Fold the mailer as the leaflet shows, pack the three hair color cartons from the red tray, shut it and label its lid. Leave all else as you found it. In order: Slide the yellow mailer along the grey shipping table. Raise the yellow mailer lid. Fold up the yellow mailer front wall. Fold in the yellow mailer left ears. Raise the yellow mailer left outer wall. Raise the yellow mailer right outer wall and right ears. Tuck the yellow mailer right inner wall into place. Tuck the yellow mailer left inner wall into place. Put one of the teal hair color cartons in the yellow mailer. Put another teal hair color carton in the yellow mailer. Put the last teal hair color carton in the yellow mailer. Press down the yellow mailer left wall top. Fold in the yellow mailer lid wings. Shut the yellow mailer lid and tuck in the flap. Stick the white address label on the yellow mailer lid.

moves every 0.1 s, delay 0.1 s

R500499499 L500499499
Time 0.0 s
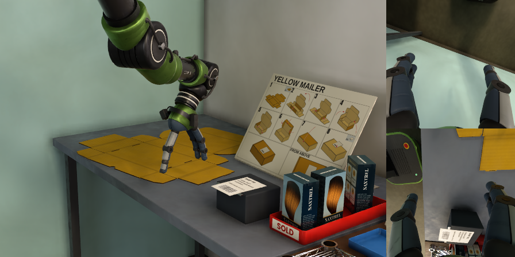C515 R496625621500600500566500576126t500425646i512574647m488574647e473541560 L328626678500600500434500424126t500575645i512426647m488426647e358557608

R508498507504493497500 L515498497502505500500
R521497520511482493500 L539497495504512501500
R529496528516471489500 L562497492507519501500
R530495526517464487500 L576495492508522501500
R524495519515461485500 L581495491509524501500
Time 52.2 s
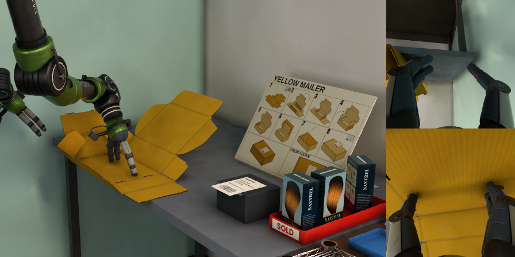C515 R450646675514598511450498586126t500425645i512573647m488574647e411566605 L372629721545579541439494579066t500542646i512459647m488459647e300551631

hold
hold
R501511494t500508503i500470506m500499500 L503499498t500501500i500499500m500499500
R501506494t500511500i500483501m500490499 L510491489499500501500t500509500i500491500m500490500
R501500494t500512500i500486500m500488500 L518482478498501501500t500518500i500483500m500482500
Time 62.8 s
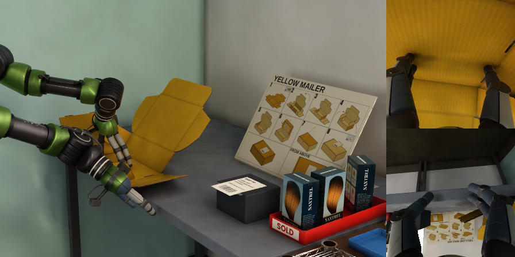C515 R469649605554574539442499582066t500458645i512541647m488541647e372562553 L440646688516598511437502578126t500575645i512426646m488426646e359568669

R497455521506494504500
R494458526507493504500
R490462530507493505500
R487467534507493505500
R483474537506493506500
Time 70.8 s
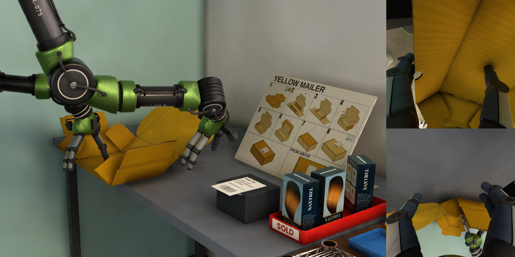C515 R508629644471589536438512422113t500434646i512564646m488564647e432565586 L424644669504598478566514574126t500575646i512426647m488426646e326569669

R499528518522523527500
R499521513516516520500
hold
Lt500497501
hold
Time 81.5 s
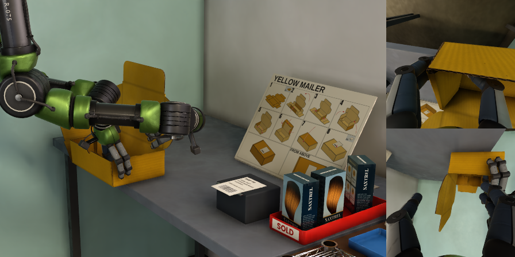C515 R490611633468552579415522451113t500434646i512564647m488564647e408570577 L450642646529596503447514583038t500528645i512472646m488473646e365567660

R505496487 Li500501500
L498502501t500501500
Li500501500m500501500
R499499501500500499500
Lt500500501
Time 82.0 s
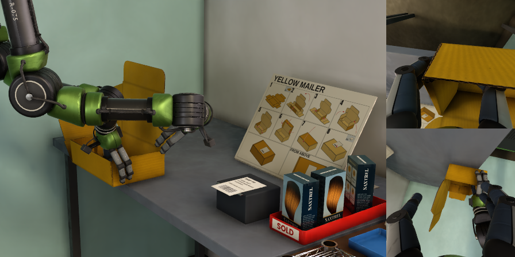C515 R494609626466561571426529440113t500434646i512564647m488564647e413569577 L451644646527596506446510584041t500530645i512472646m488472646e368566659

Li500501500m500501500
hold
L500500500t500493499i500506499m500506499
L501500500500499500500t500485496i500512497m500512497
L502500500501499500500t500478492i500518495m500518495
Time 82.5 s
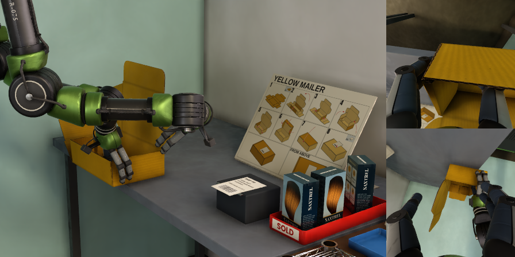C515 R494609626467562572426530440113t500434646i512564647m488564647e413569577 L451644646527596506446510584041t500530645i512472647m488472646e368566659

Lt500481493
L502499500t500487496i500513497m500513497
L501499500501500500500t500491498i500509498m500510498
L502499500
L502499500502500500500i500508498
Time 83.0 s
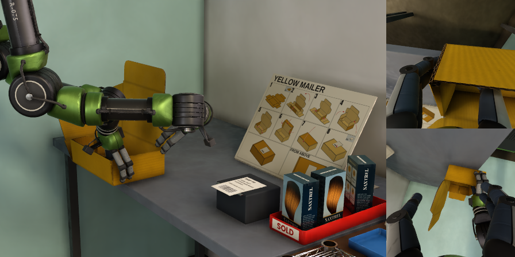C515 R494609626467562572426530440113t500434646i512564647m488564647e413569577 L452644646526596508445508583023t500521643i512480645m488481645e369565658

L502499500t500488497i500509498m500510497
L502499500
L502499501501499500500
L502500501
L502500501502499500500
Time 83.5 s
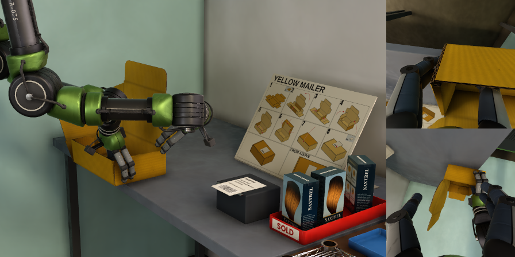C515 R494609626467562572426530440113t500434646i512564647m488564647e413569577 L453644646526596510445507583023t500521644i512480646m488481645e371564657

L502500500
hold
L501500500
L507500500t500487496i500510497m500511497
L517499500500501500500
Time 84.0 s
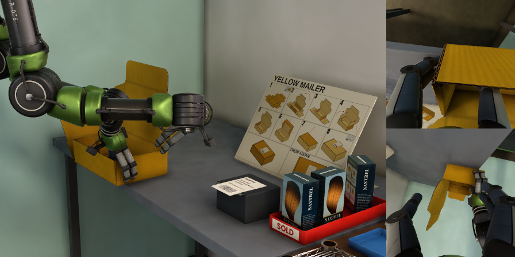C515 R494609626467562572426530440113t500434646i512564647m488564647e413569577 L454644646526596511444505583023t500521644i512481645m488481645e373564656

L525499499
L530499499t500486495i500511497m500511496
L531500499500501500500t500483493i500513496m500513495
L532500499t500481492i500515495m500515494
L530499499500501500500m500515495
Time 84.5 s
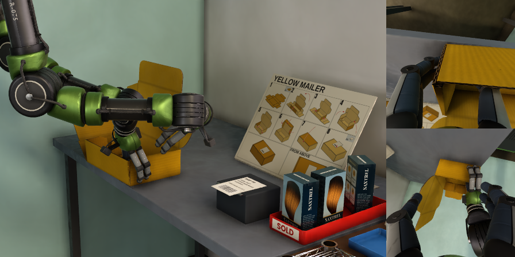C515 R494609626467562572426530440113t500434646i512564647m488564647e413569577 L465644646526596511445505583021t500520644i512482645m488482645e384559653

L527499499500501500500
L519499500t500483493i500513496
hold
Lt500485494i500511497m500511496
hold
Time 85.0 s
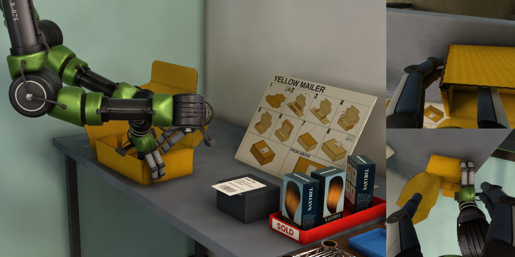C515 R494609626467562572426530440113t500434646i512564647m488564647e413570577 L474645646525596511446505584008t500513642i512488644m488489643e397549650

L499498500t500490497i500507499m500507499
Lt500493498i500505499m500505499
Lt500495498i500503499m500503499
Lt500499499i500501499m500501499
Lt500501499i500499499m500499499
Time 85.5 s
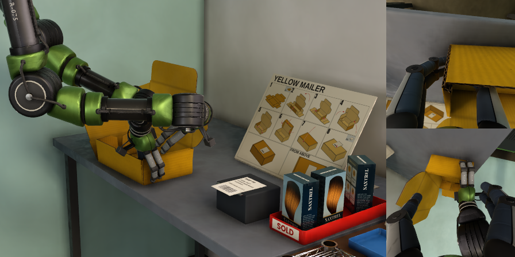C515 R494609626467562572426530440113t500434646i512564647m488564647e413570577 L474645646526596511446505584005t500512643i512489644m488490644e398549650

Lt500502499i500498499m500498499
Li500498500m500498500
Lm500498500
hold
hold
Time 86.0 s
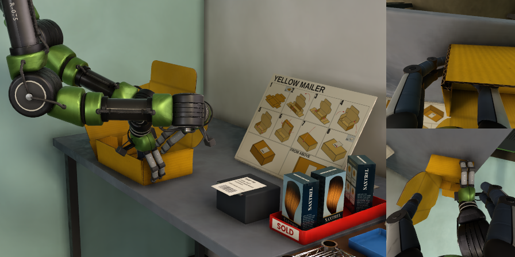C515 R494609626467562572426530440113t500434646i512564647m488564647e413570577 L474645646526596511446505584010t500515642i512487644m488488643e398549649

L499495501
L499484501
L499472501
L498464500
L498462502i500498500m500498500
L499465508498501498500t500501501m500498501
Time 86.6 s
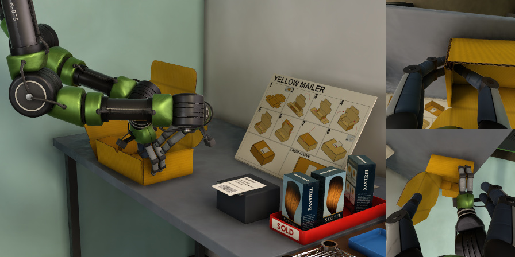C515 R494609626467561572426530440113t500434646i512564647m488564647e413570577 L475638646526596511446505584010t500515642i512487644m488487644e393552651

L500470514496502497500t500502501i500497501m500497501
L498477519495502497500
L495484519496501497500t500501501
L495491514t500502502i500498501m500497501
Lt500504502i500497501m500496502
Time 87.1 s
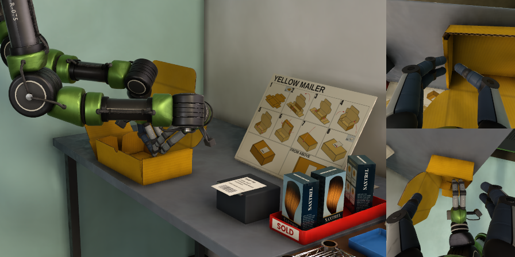C515 R494609626467561572426530440113t500434646i512564647m488564647e413569577 L475626651529596506447511584015t500516643i512484645m488485644e385558656

Lt500504502i500497501m500496502
Li500497501m500497501
Lt500502501
hold
Lt500501500m500499500
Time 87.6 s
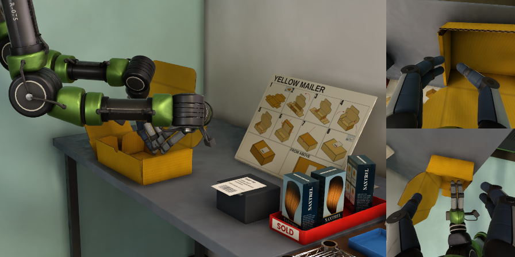C515 R494609626467562572426530440113t500434646i512564647m488564647e413569577 L474625652530595505448512584024t500521645i512480646m488480646e384559657

L498499501t500501500
L497498501
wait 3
L498500501
L502501504500497500500
L506503507500495500500
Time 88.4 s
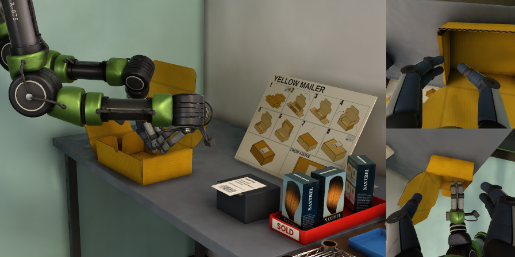C515 R494609626467562572426530440113t500434646i512564647m488564647e413569577 L474625653530595505447512584025t500522645i512480646m488479646e383559657

L506508506500495500500
L504513504
L500517501
L498520501
L497520502i500497503
